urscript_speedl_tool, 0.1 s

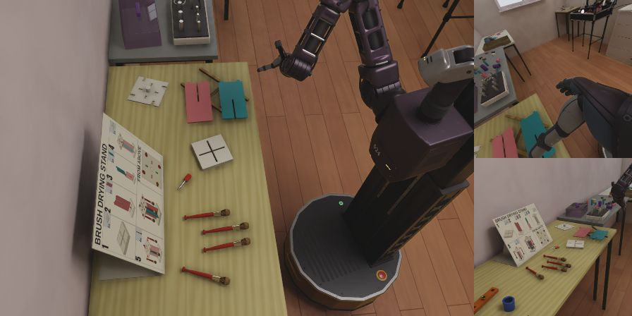R 159 983 990, -66 66 36, 64 24 73, 81, tips 12 -23 96, 18 100 98, 3 100 99, -11 100 96, -24 97 79. Base. Camera 1240, 4 84 53, 100 -5 0

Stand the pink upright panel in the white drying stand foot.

speedl(in_tool([0.058, 0.035, 0.013, -0.06, 0.19, 0.68]), a=5)
rq_move(0)
set_thumb([0.000, 0.000, 0.000])
set_index([0.000, 0.000, 0.000])
set_middle([0.001, 0.009, -0.004])
set_ring([0.000, 0.000, 0.000])
set_little([0.000, 0.000, 0.000])
set_base([0.000, 0.000, 0.00])
